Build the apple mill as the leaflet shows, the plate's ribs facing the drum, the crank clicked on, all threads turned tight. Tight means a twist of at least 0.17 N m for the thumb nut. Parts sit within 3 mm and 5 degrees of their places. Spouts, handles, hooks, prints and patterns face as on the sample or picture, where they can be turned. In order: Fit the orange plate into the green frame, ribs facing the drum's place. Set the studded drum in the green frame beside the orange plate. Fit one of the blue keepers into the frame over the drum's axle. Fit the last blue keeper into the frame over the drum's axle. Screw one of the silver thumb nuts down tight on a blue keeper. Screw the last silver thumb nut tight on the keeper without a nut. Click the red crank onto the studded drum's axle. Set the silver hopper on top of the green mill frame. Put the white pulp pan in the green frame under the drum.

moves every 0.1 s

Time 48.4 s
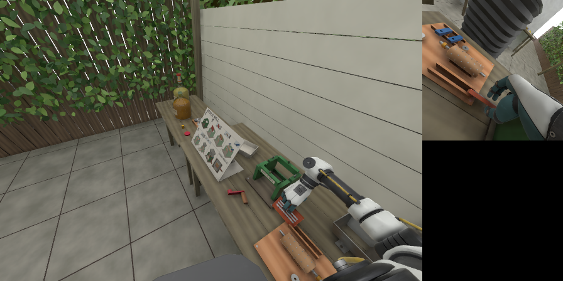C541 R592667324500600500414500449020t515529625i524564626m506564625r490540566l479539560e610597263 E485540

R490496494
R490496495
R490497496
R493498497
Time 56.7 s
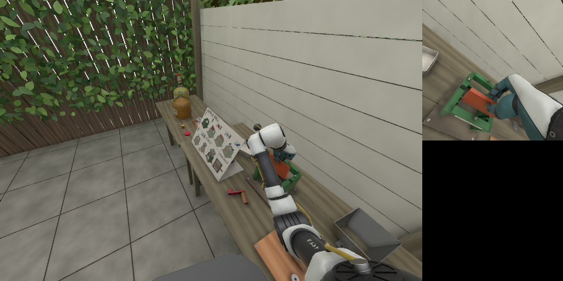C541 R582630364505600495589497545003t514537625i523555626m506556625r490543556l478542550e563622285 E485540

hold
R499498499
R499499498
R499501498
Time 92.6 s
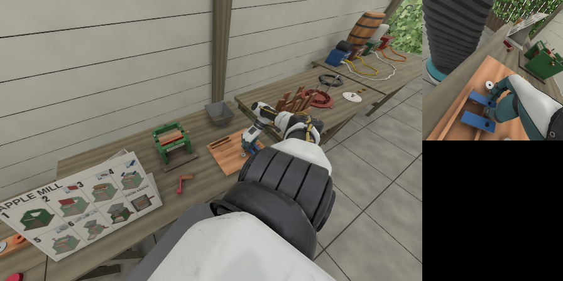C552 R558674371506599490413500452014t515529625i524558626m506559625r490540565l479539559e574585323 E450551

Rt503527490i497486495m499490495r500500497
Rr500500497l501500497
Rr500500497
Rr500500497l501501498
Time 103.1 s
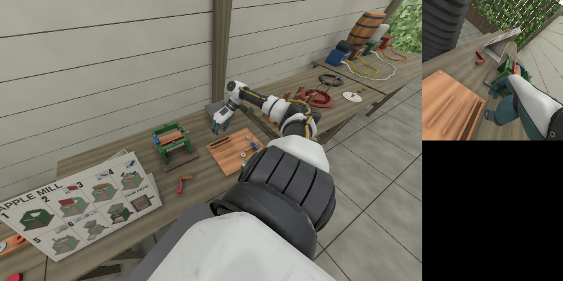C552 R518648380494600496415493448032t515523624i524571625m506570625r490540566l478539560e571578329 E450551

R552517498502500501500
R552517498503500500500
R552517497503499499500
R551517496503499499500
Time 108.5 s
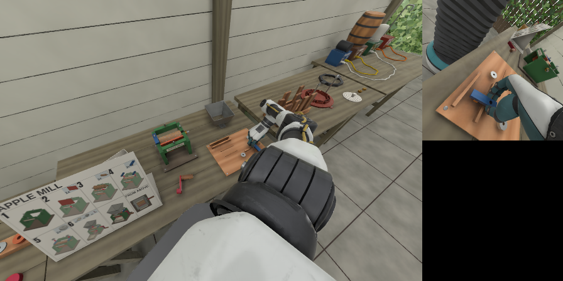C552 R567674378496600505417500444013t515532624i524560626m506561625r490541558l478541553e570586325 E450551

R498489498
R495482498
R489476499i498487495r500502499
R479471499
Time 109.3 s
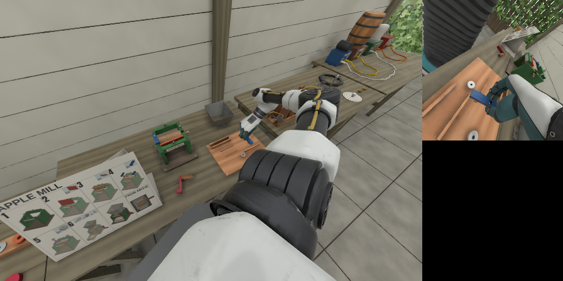C552 R552658379496600504417499445013t515532624i524560626m506561625r490543556l478542551e576563329 E450551

R449471503499503500500
R449472503499503501500
R450473503499503501500
R449474503499503500500
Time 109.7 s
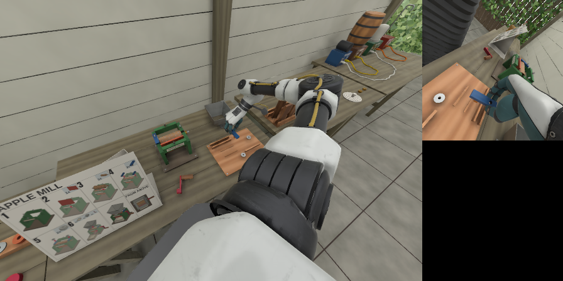C552 R528646381496600503414498448013t515532624i524560626m506561625r490543556l478542551e575559331 E450551

R448476503499503500500
R447477504499504500500
R446478504498504499500
R446480504499503499500
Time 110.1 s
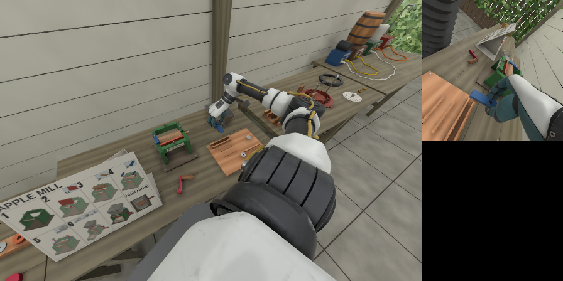C552 R509638383496600501412497452013t515532624i524560626m506561625r490543556l478542551e569577331 E450551

R445482505499503499500
R445484505
R445486504499502499500
R444490504499501499500
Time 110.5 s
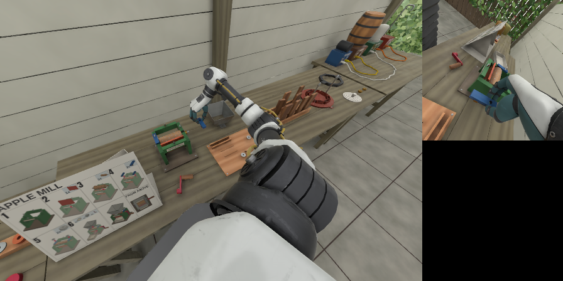C552 R487631385498600499411498455013t515532624i524560626m506561625r490543556l478542551e546594333 E450551

R445495503499500499500
R450502502
R459508501499499499500
R470512500
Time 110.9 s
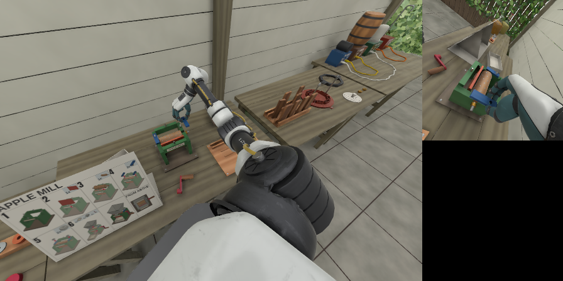C552 R464632387500600496411498455013t515532624i524560626m506561625r490543556l478542551e520597333 E450551

R480513499500498500500
R491511499
R498507499
hold
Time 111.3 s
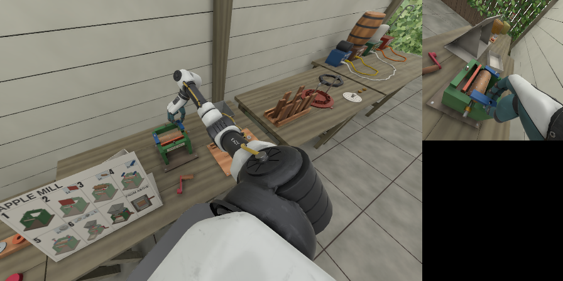C552 R458637387500600496412498453013t515532624i524560626m506561625r490543556l478542551e512597332 E450551

R500500498
hold
hold
hold
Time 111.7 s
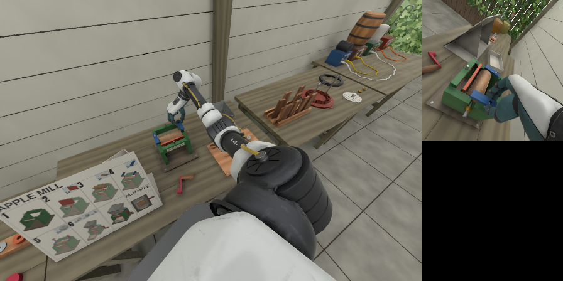C552 R458637387500600496411498453013t515532624i524560626m506561625r490543556l478542551e512597332 E450551

hold
R501498499
R503498499
hold
hold
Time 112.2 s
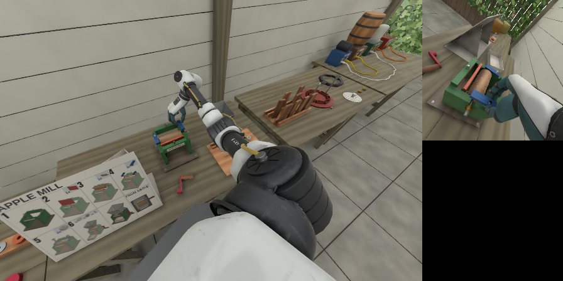C552 R459637388500600496411498454013t515532624i524560626m506561625r490543556l478542551e512597332 E450551

hold
R500499499500501500500
R501500499
R501502499500501501500
R501503499
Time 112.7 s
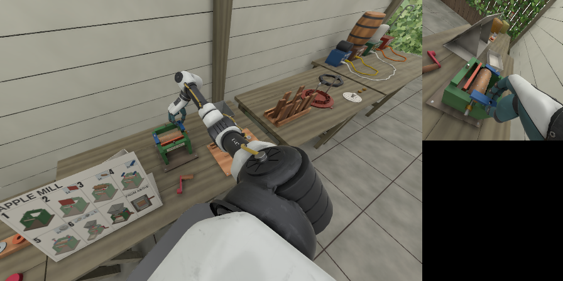C552 R459638388499600496411497455013t515532624i524560626m506561625r490543556l478542551e513597332 E450551

R501503499
R500503499
R500503498
R500503498
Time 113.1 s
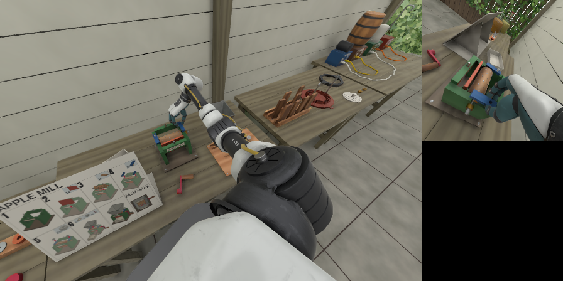C552 R459641388499600496411497455013t515532624i524560626m506561625r490543556l478542551e513597332 E450551

R501504498
R500504498
R500504498
R500503498
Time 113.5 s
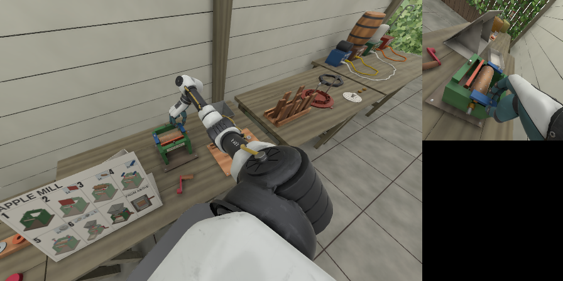C552 R459643388499600496411497455013t515532624i524560626m506561625r490543556l478542551e512598332 E450551

R501503498
R501503498
R500503498
R500503498
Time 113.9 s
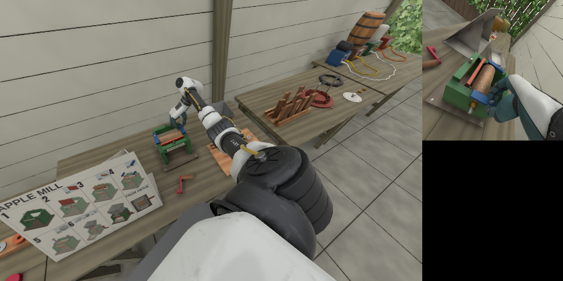C552 R459645388499600496411497455013t515532624i524560626m506561625r490543556l478542551e512598331 E450551

hold
R500500498t504523492m499488495
hold
hold
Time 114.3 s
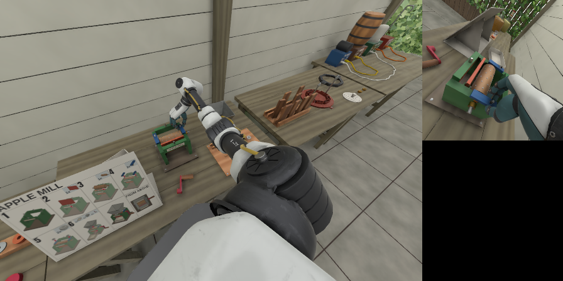C552 R459646388499600496411497455013t515532624i524559625m506560625r490543556l478542551e512598332 E450551

R500498498
hold
hold
hold
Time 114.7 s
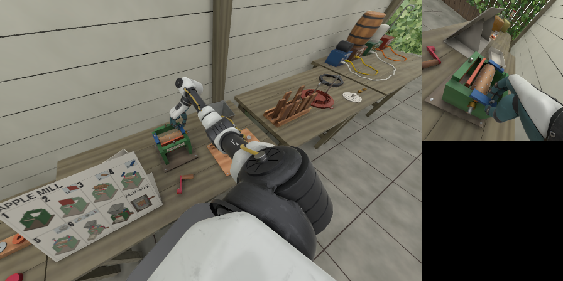C552 R459646388499600496411497455013t516531624i524560625m506560625r490543556l478542551e512598331 E450551

Rt502516495i498492497m500493496
Rt500504499i500498499m500498499
Rt500498500i500502500m500502500
Rt500496500i500503500m500503500
Rt500494500i500507500m500506500r500499501l500500501
Rt500492500i500509500m500508500r500498504l501498503
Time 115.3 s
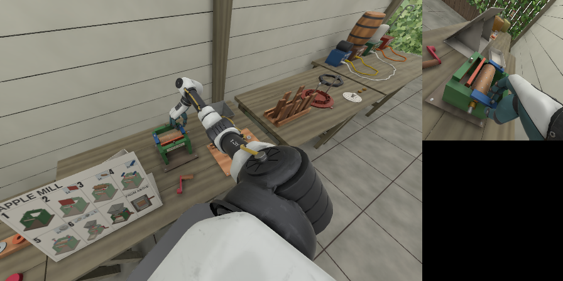C552 R459646388499600496411497455024t515526625i524565625m506565625r490543556l478542552e512598331 E450551

Rt500496500i500507500l501498505
Rm501503500r500498506l500499503
Rr500500504l500500502
Rr499500504l500500502
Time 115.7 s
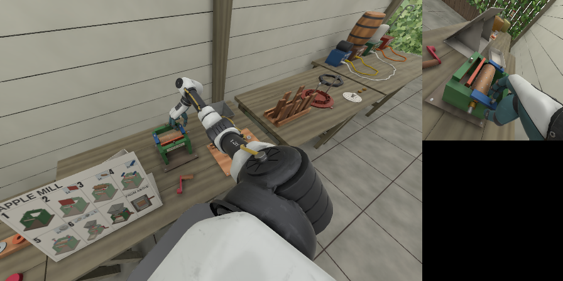C552 R459646388499600496411497455032t515523625i524570625m506570625r490541562l478540555e512598331 E450551

R500497499r500500502
R501494499r500500502l500500502
R501490498r500500502l500500502
R501483498
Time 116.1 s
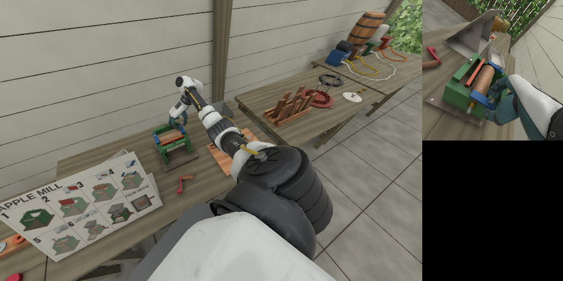C552 R459643388499600496411497455032t515523625i524570625m507570625r490541565l478540558e512598332 E450551

R500480498r500499501
R500482498l501500501
R500487498
Rl501499501
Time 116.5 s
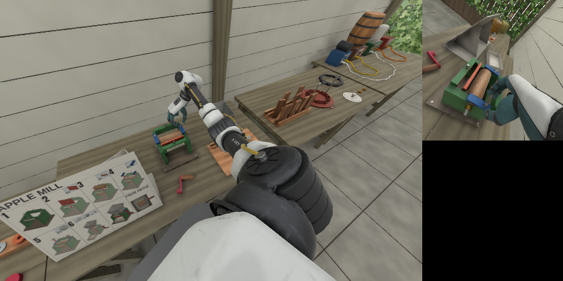C552 R459638388499600496411497455032t515523625i524570625m507570625r490540566l479540559e513597332 E450551

hold
hold
R505496499500501500500t500495500i499505500m500506500
R511493499500502499500
R522492500501504498500i500504500
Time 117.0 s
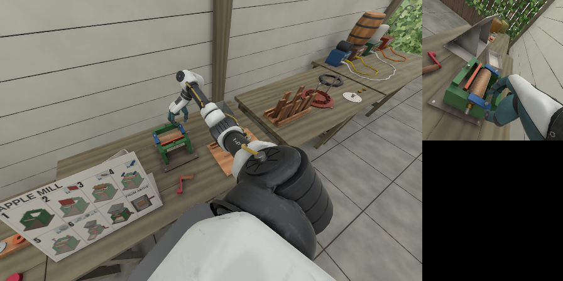C552 R460637388499600496410497456036t515521625i524573625m507572625r490540566l479539560e516597333 E450551

R531492500501506497500
R542495501501509497500
R549498503501510498500
R552504504501511498500
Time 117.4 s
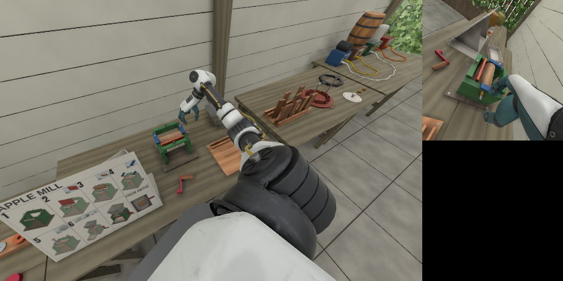C552 R477635389503600497406502467042t515519625i524575625m507575625r490540566l479539560e535598332 E450551

R552509504501512498500
R552513504501512499500
R552515503501512500500
R551517503501512500500
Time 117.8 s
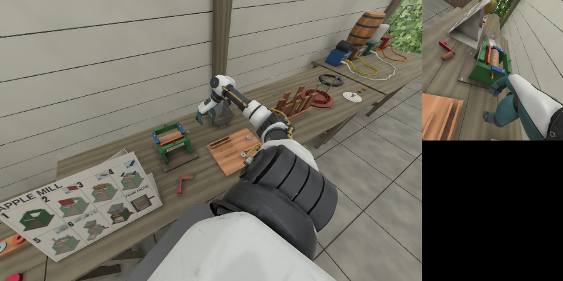C552 R499641391504600498401504483042t515519625i524575625m507576625r490540566l479539560e559589330 E450551

R551519504500512500500
R551521504500512500500
R550522503501512500500
R551522502501513500500
